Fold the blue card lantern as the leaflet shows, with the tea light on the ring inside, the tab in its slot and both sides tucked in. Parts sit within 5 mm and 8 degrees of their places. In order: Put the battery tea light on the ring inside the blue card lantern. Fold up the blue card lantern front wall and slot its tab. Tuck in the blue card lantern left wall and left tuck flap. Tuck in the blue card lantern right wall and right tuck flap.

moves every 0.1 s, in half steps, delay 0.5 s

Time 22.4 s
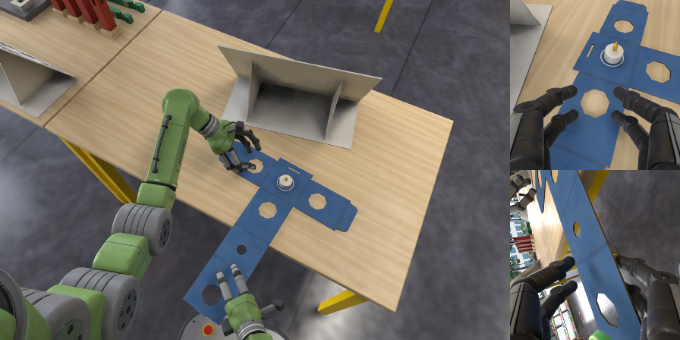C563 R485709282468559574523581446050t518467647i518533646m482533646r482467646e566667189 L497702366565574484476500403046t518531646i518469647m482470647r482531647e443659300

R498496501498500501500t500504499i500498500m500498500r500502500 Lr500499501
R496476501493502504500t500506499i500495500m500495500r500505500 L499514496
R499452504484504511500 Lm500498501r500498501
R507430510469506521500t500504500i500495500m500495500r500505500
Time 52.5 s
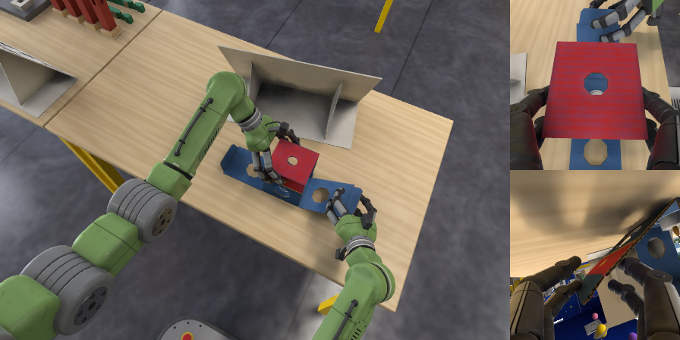C563 R561695331506543590404478517037t519475647i518528647m482525647r482473647e511674212 L520685353554580473455500411098t519558648i518444647m482445647r482558646e447642303

Ri500501500r500510498
Ri500502501r500511498
Rr500510498
Rr500510498
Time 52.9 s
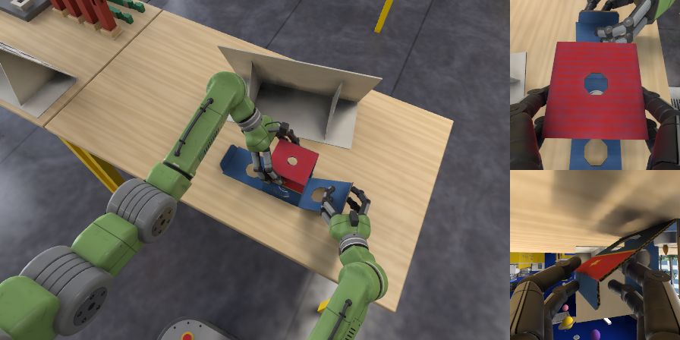C563 R556694333505540592400501504032t519475647i518524646m482525647r482470647e510675212 L519685353554580473455500411098t519558648i518444647m482445647r482558646e447642304

hold
hold
R496502499498500501500
hold
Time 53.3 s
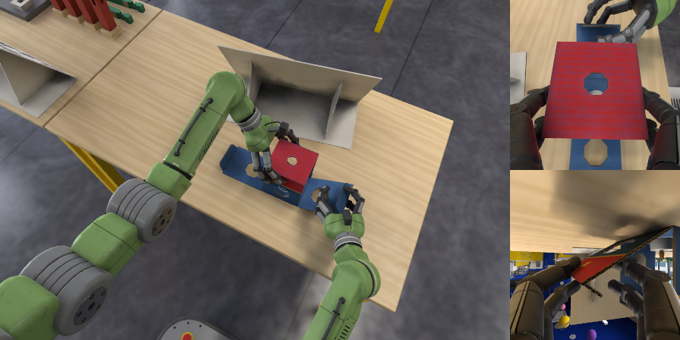C563 R554696334505540592400503504033t519475647i518524646m482525647r482472647e509675212 L519685353554580473455500411098t519558648i518444647m482445647r482558646e447642304

Rt499500500r500504499
Rr500503500
R498502501r500502500
Rr500501500
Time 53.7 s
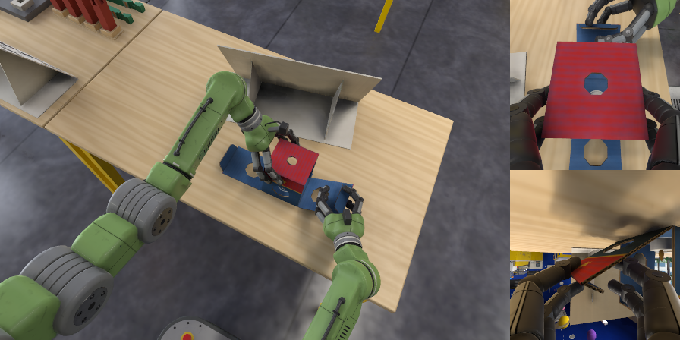C563 R554696334504540592400503504034t519475647i518525647m482525647r482477646e509675212 L519685353554580473455500411098t519558648i518444647m482445647r482558646e447642304

Rt500501500r500500499
R501498496499500502500t500495500i500506500m500505500r500493500
R506492490499500504500t500488499i500511500m500511500r500486500
R510484483500506516500t500485499i500512500m500512500r500482501
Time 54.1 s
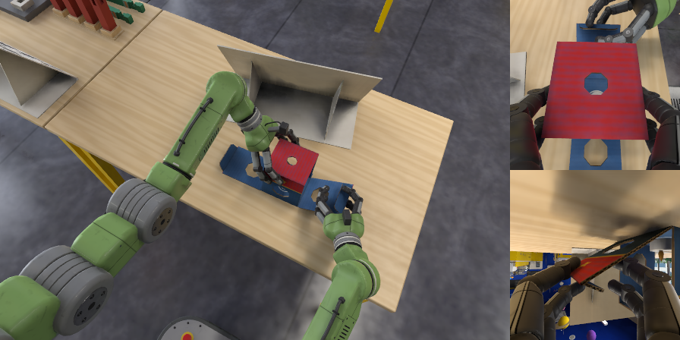C563 R554696334505540592400503504035t518474647i518525647m482525647r482478646e509675212 L519685353554580473455500411098t519558648i518444647m482445647r482558646e447642304

R510482476502516537500t500487499r500484500
R503482481504528551500r500491500
R492482494505540557500t501500500r500499500
R485480506506548560500t500505501r500503500
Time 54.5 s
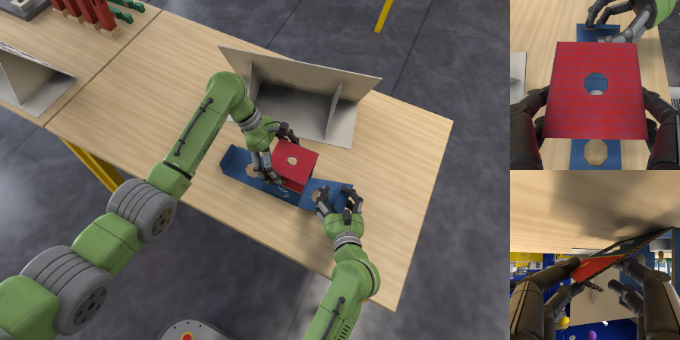C563 R554696334504540591400503504037t518473647i518526647m482526647r482477646e509675212 L519685353554580473455500411098t519558648i518444647m482445647r482558646e447642304

R484478509509550562500t500507501 Lt500490501i500521501r500474501
R488482501510546566500t501510500
R496484493513540569500t502512500
R503488489514534573500t502514500e499498496
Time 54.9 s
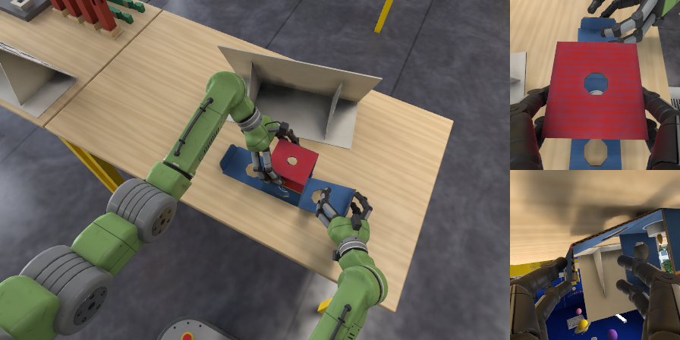C563 R556693330505540591403480514065t518456646i518537647m482537647r482458646e508675210 L519685353554580473455500411098t519558648i518444647m482445647r482558646e447642304

R505492488513532577500t502515499e502498499
R505496495512532580500t503514499e504494505 Li500518500m500520500r500473501
R504500499512534580500t504510499
R501504502509536578500t504502500
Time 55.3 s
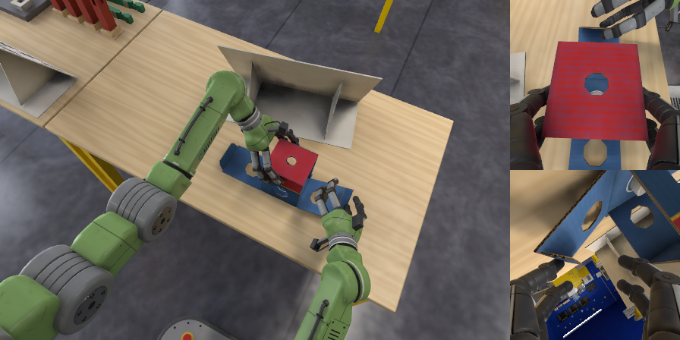C563 R555688331519540590430441541069t517453647i518538647m482538647r482461646e506673207 L519685353553580472454500411098t518559648i518445647m482445647r482559646e447641304

R495504505505536578500t503494501
R486508510499528565500t503488502
R474516518490518540500t502484503
R465518522486502508500t502480503
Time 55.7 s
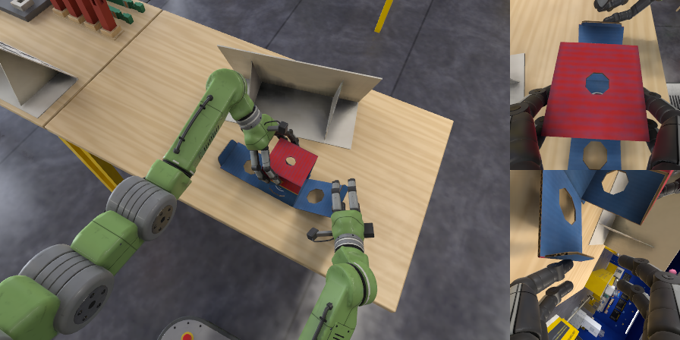C563 R558684328520540589477413544054t516468646i518538647m482538647r482461646e506671208 L519684353552580471452500412098t518560647i518446647m482446647r482559646e447640304

R465496522487486477500t501489501
R465496516490478465500t501493500
R467502515494480471500
R472510512495488481500t498499500i500497500m500498500r500502500
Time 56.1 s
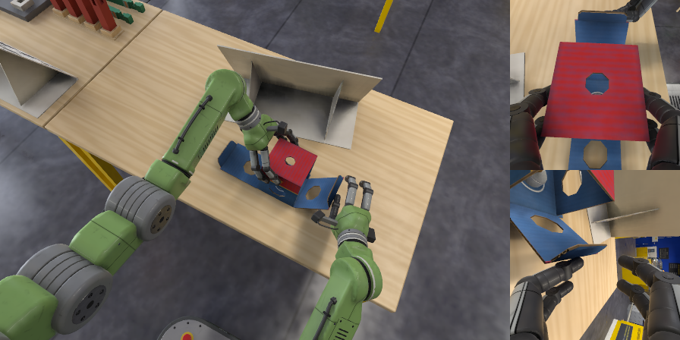C563 R558683329519546587533414539043t519479643i518538647m482538647r482461646e507669210 L518684353553580472453500412098t518559647i518445647m482446647r482559646e447640304

R476512511497494490500t497507500i500490499m500490499r500509500
R479508508498496494500t498508500
R479504508498496494500t499508499i500489498m500492499r500508499
R483502507t500508499i500489498m500494499r500507499
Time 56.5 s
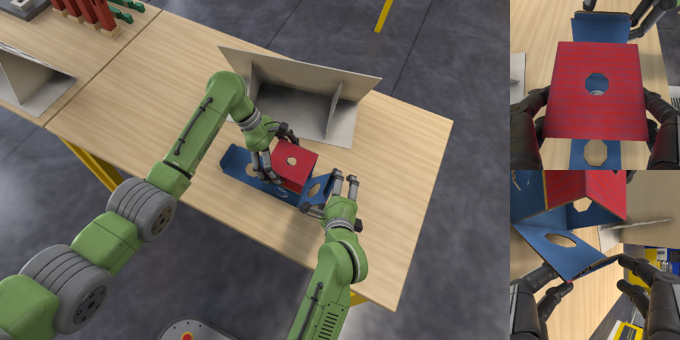C563 R551685333518553583524416548065t521458647i518538647m482538647r482461646e507668213 L519685353554580472454500411098t518559647i518445647m482446647r482559646e447641304

R485500506501500502500t500507499i500489498m500494499r500506499
R489494505502502508500t500507499i500488498r500505499
R494484502503506512500t501505500i500490499m500498500r500503500
R494480502504510515500t501504500i500493500m500501501r500499501
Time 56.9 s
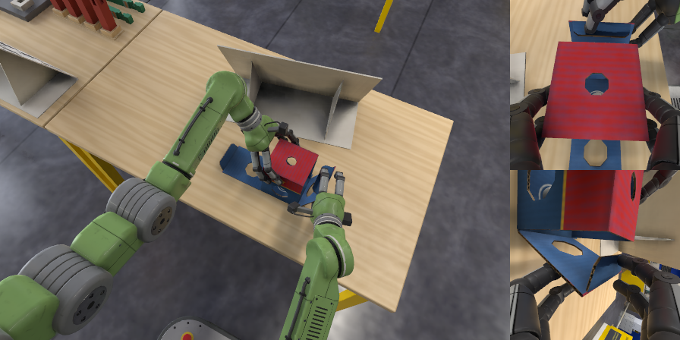C563 R546687336518553583513415551058t519461647i518535647m482531646r482468646e507668213 L519685353554580472454500411098t518559647i518445647m482446647r482559646e447641304

R493482504506514521500t501504500i500496500m500503501r500497501
R491486505506514523500i500498500m500504501r500496501
R490490503505512517500t502507499i500498499
R490492503503508512500t502507499i500497499m500503500r500497500
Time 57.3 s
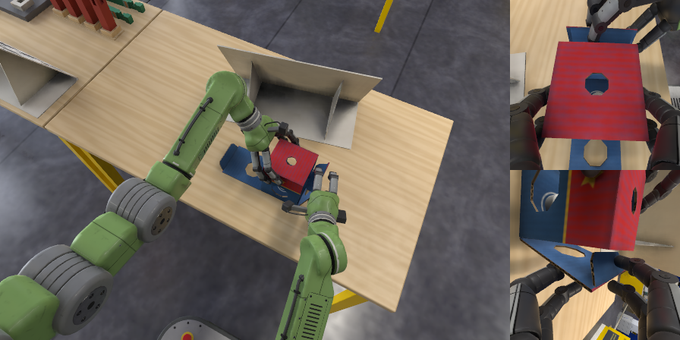C563 R543687337518553583512415552050t517465646i518531646m482524645r482475645e506668214 L519685353554580472454500411098t518559647i518445647m482446647r482559646e447641304

R491496505i500499500m500502500
R498494501
R516494491
R525494487t501500499i500507500m500508500r500493500
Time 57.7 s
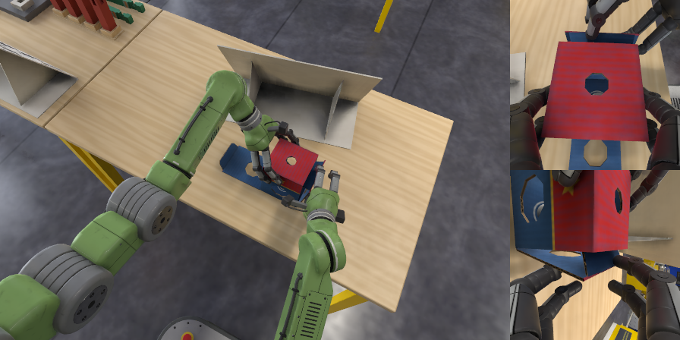C563 R542685338518553583524416549057t516459647i518532647m482526646r482473646e506667214 L519685353553580472454500411098t518559647i518445647m482446647r482559646e447641304

Rt501500500i500506500m500507501r500494501
Rt500497500i500508500m500508500r500493500
Ri500504500m500504500r500496500
hold
